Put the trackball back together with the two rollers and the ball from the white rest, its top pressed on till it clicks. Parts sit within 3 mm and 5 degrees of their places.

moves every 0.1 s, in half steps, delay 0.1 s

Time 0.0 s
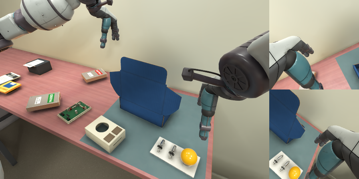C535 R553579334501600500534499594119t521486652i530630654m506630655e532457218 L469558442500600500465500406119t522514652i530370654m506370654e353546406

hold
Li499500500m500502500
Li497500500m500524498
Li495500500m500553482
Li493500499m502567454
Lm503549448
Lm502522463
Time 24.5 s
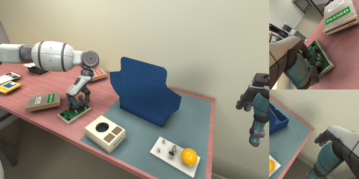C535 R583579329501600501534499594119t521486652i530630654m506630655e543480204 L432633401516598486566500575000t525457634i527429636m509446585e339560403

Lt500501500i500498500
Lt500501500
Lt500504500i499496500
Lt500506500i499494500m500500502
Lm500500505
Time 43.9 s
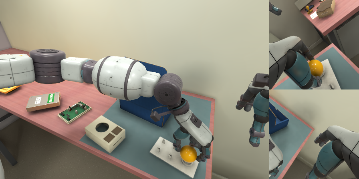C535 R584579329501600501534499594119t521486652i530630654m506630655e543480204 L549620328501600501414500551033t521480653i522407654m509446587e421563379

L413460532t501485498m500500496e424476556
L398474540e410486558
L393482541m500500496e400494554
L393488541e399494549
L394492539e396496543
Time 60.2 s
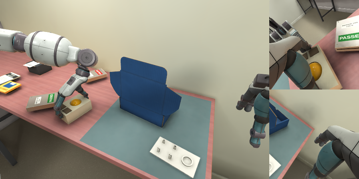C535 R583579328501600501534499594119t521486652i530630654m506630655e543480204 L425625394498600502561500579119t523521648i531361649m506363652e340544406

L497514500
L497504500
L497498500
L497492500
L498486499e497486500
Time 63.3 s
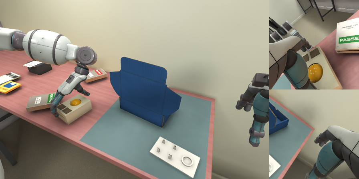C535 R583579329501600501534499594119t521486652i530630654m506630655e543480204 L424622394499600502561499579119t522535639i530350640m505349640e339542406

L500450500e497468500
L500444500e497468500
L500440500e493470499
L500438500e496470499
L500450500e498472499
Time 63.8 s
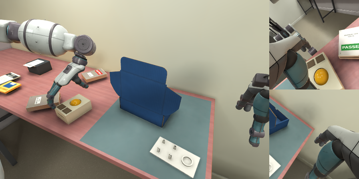C535 R583579329501600501534499594119t521486652i530630654m506630655e543480204 L424609394499600502561499579119t522535639i530350640m505349640e337535406

L500468500
L500486500
hold
hold
L500500500
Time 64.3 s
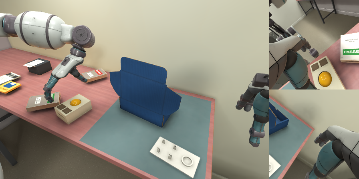C535 R583579329501600501534499594119t521486652i530630654m506630655e544479204 L424602394499600502561499580119t522535639i530350640m505349640e337531405

hold
hold
hold
hold
hold
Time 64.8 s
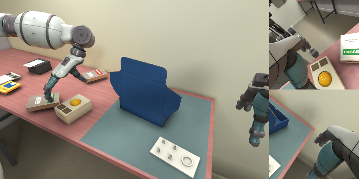C535 R583579329501600501534499594119t521486652i530630654m506630655e543479204 L424601394499600502561499580119t522535639i530350640m505349640e337531405

hold
hold
hold
hold
hold
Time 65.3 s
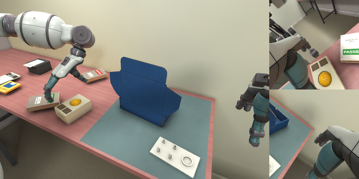C535 R583579329501600501534499594119t521486652i530630654m506630655e543479204 L424601394499600502561499580119t522535639i530350640m505349640e337531405

done
